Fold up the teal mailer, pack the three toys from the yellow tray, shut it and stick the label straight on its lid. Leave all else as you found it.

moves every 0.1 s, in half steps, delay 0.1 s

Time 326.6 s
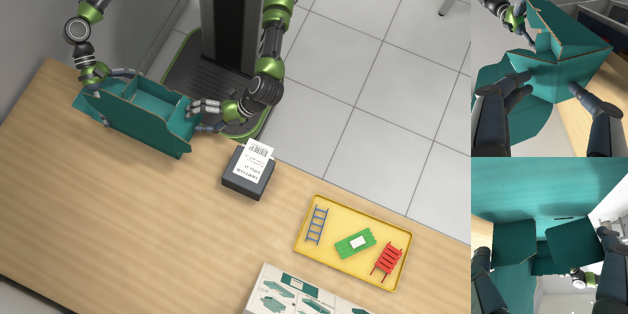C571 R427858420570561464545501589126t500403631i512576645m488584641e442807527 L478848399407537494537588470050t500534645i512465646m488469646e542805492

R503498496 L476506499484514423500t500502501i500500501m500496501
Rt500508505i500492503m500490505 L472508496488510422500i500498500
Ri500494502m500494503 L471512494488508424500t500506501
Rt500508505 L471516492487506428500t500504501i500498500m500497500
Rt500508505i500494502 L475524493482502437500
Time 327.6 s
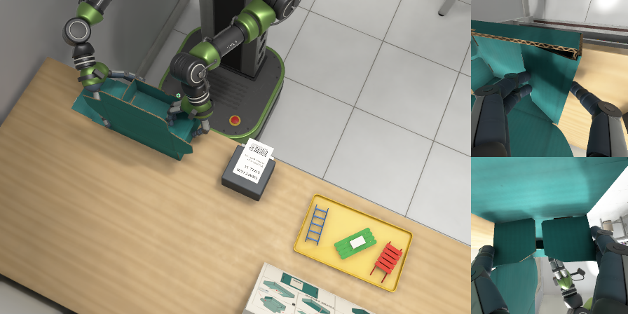C571 R427858419570561463546501589126t500407634i512569647m488576646e442807527 L471855397462591485584528454058t500539646i512463647m488465647e538807475

Rt500503502i500498500 Li500503500
Rt500502502i500499500 L502500500500500500500t500497499
L504502499498498500500t500496500
L508504497496496501500i500504500
Rt500502501i500501500m500499500 L513508496494494501500
L515508494494492501500t500497500i500505500
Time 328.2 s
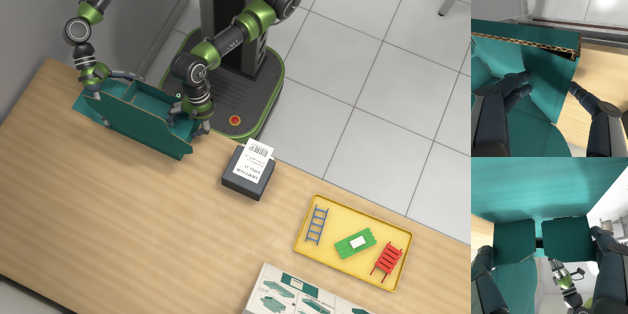C571 R427858419570561463546501589126t500406634i512570647m488576646e442807527 L472856396462591483585527455055t500536646i512463647m488465647e539807476

L513508494492492501500
Rt500502501i500513494m500508495 L513506494492492501500i500505500
R502498502498500500500t500507506m500509495 L513506496492494501500t500500499i500505500
Rt500507505 L512506498494496501500t500501500
L508506499t500502500i500505499
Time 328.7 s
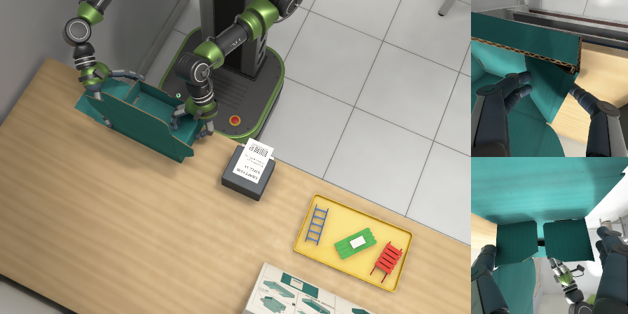C571 R428858419570561463545502589126t500412638i512582642m488582642e442807527 L475857395462589476587526458052t500534645i512465647m488465647e541807478

Rt500503502 L504504499496500499500
L502502500
R500500500
L502500502500500500500i500502500
hold
